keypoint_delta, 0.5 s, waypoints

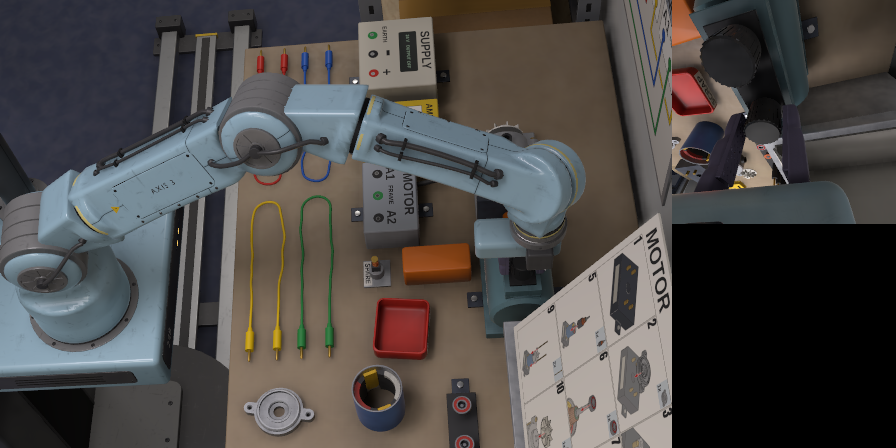R 113 1289 723, 0 100 0, 100 0 -2, 34. Camera 1434, -10 84 53, 99 11 0

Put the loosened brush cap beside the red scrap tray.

R490499487531501547469501451
